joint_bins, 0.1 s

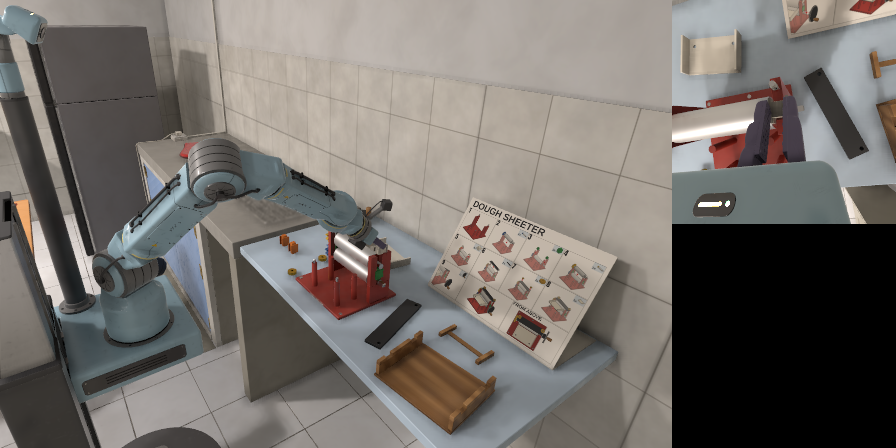R joints 62 43 52 103 -86 13 -136, 652 -235 198, 74 -3 -68, -2 -100 2, 14. Torso joints 516. Base. Camera -29 -1004 752, 51 74 -44, 82 -57 1

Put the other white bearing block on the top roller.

127 127 126 128 126 127 132 25 128 128 128 128
